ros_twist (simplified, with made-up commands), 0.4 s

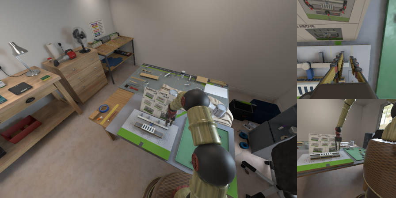R 622 61 86, 0 0 -100, -31 -95 0, 23. Base. Camera 59 204 1048, 67 8 -74, 12 -99 0

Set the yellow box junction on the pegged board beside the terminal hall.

twist: {linear: {x: -0.101, y: -0.204, z: 0.018}, angular: {x: -0.01, y: 0.01, z: 0.50}}
gripper: {position: 0.073}
cmd_vel: {linear: {x: 0.000, y: 0.000}, angular: {z: 0.000}}
